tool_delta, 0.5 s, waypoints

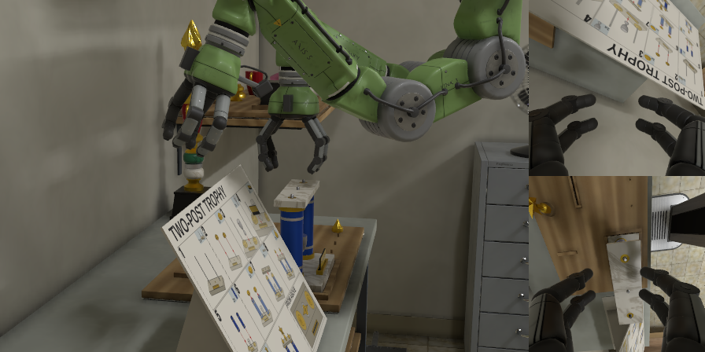R 55 280 1538, -1 100 -5, 96 0 -29, 66, tips 18 -41 146, 18 41 146, -18 41 146, -18 -41 146. L -116 187 1163, -38 92 -12, 31 1 -95, 54, tips 18 35 134, 18 -35 134, -18 -34 134, -18 35 134. Base. Camera 1270, 0 19 98, 100 0 0

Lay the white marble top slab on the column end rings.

R500500500500500500560t500469501i500533500m500533500r500467500 L500499499500500500501t500500500i500500500m500500500r500500500 B500500500
